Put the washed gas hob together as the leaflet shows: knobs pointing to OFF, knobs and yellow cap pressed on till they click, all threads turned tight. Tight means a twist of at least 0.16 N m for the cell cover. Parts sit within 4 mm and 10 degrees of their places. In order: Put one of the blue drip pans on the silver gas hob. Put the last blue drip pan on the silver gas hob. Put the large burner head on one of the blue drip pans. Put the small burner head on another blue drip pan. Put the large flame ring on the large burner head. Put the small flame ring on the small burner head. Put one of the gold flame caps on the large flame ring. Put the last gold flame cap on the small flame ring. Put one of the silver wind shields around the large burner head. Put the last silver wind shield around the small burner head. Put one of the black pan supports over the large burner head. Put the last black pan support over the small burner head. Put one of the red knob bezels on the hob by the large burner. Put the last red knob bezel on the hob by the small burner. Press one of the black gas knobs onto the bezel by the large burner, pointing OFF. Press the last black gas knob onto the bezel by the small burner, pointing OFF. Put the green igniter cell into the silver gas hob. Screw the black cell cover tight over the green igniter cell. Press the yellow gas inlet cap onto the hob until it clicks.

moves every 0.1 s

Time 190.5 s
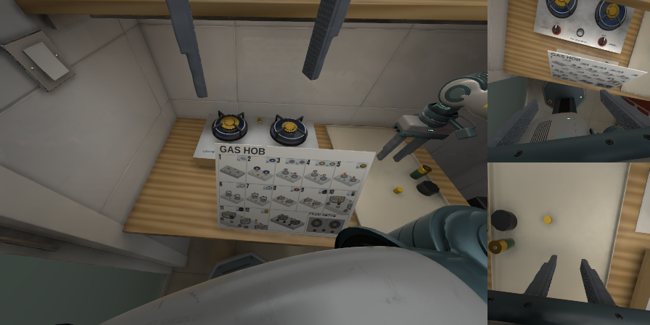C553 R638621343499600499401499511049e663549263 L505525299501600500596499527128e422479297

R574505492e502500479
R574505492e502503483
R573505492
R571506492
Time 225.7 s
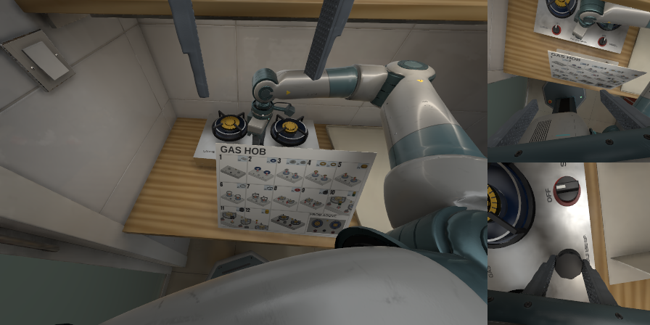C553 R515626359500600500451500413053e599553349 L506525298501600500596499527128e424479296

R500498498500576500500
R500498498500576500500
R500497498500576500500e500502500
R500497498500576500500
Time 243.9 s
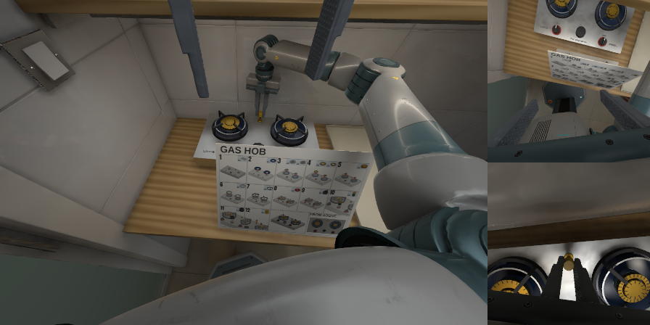C553 R520621409500600500594500467020e586554354 L506525298501600500596499527128e424478296

R499506498
R499507498
R499508498
R499508499
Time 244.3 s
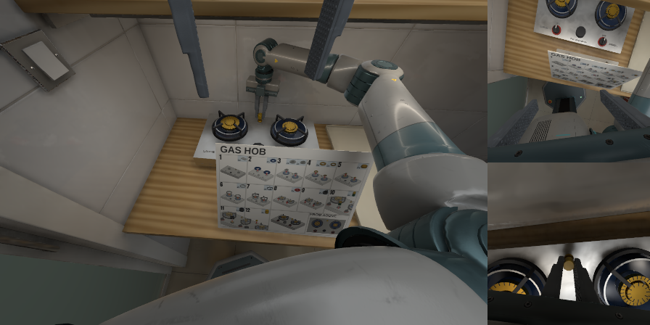C553 R520623409501600500594500467020e585555354 L506525298501600500596499527128e423478296

R499508499
R499508499
R500508498
R500509498
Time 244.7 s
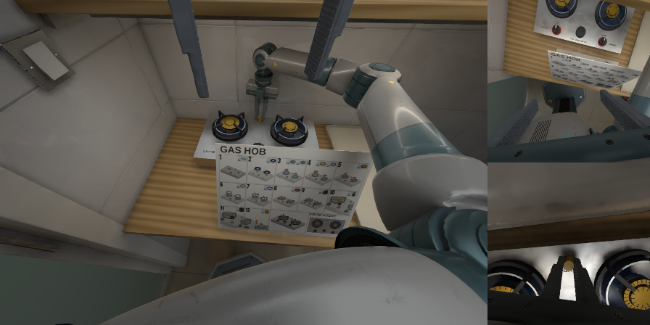C553 R520626409500600500594500467020e585556354 L506525298501600500596499527128e423478296

R499508498
R500510498
R499510498
hold
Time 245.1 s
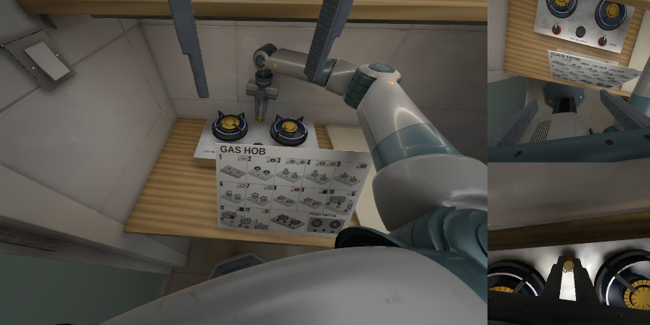C553 R520626409500600501594500467020e585557355 L506525299501600500596499527128e423478297

R499506498
R499502498
R499499498
R499497498
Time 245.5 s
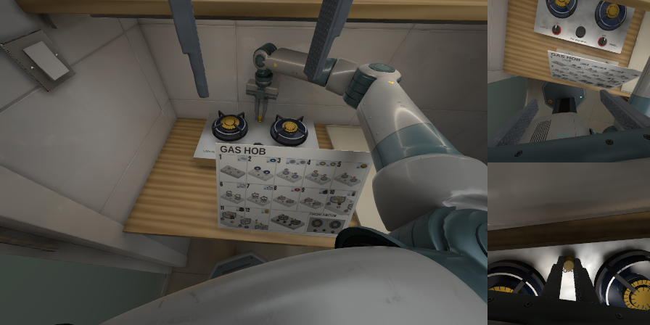C553 R520626409500600500594500467020e585557354 L506525299501600500596499527128e423478296

hold
R499496498
hold
hold
R499496498500500500513
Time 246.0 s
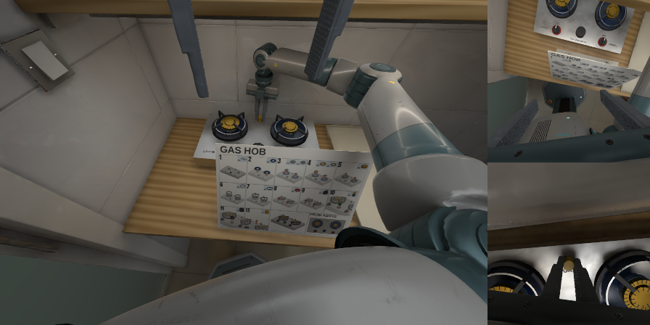C553 R520626408500600500594500467020e586556353 L506525298501600500596499527128e423478296

hold
hold
hold
R500496499
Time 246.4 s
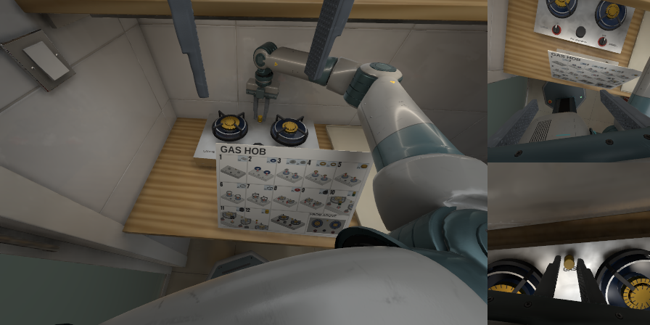C553 R520625409500600500594500467033e586556354 L506525298501600500596499527128e423478296

R500488499
R499473499
R499456499
R498450491500500500540
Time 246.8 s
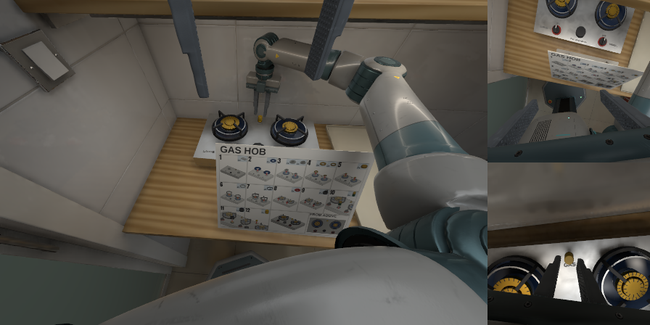C553 R520617408500600500594500467034e586553354 L506525298501600500596499527128e423478296

R497454477500500500540
R496466461500500500540
R494479448500500500527
R495488441
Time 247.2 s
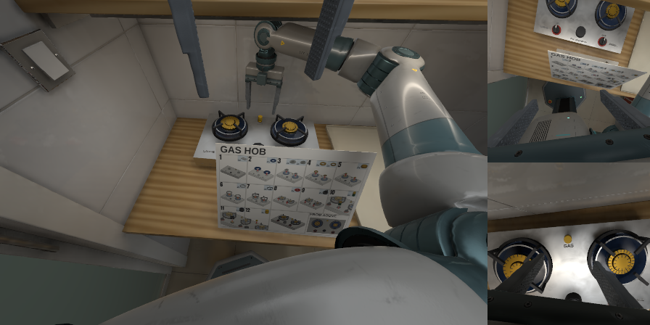C553 R519606397500600501594500467100e590547353 L506525298501600500596499527128e423478296

R494493440
R494495447e513496495
R495497459e508498497
R497498473
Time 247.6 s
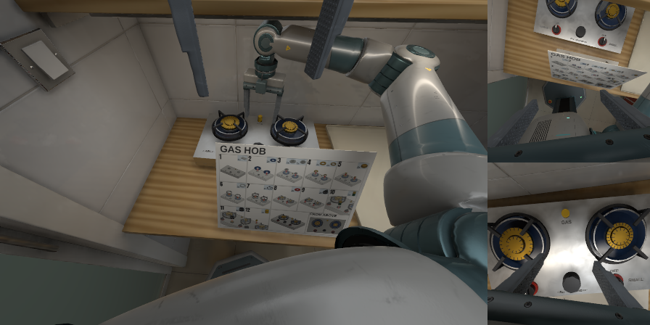C553 R517605381500600501594500467100e596546351 L506525298501600500596499527128e423478296

R498499485
hold
hold
R499499498
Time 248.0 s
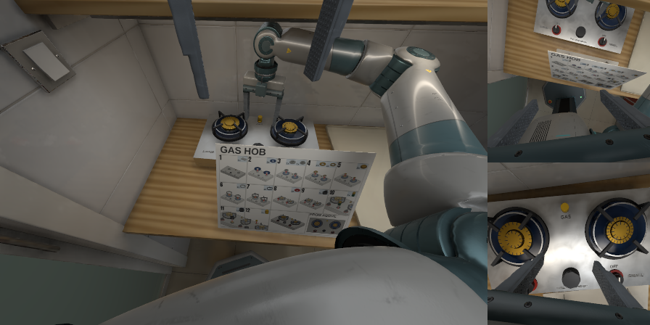C553 R517605379500600500594500467100e597547350 L506525298501600500596499527128e423478296

hold
hold
hold
hold
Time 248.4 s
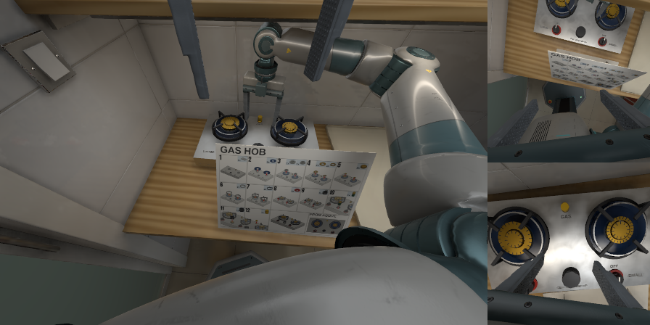C553 R517605379500600500594500467100e597547350 L506525298501600500596499527128e423478296

hold
hold
hold
hold
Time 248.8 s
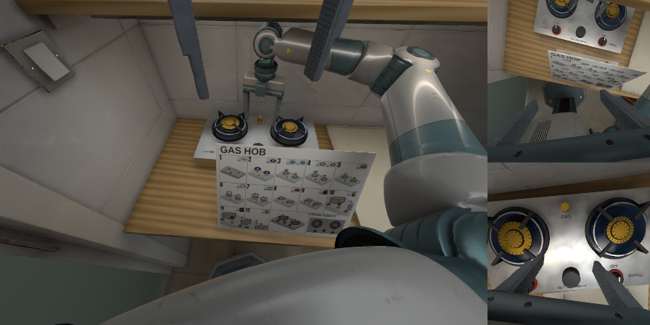C553 R517605379500600500594500467100e597547350 L506525298501600500596499527128e423478296

done
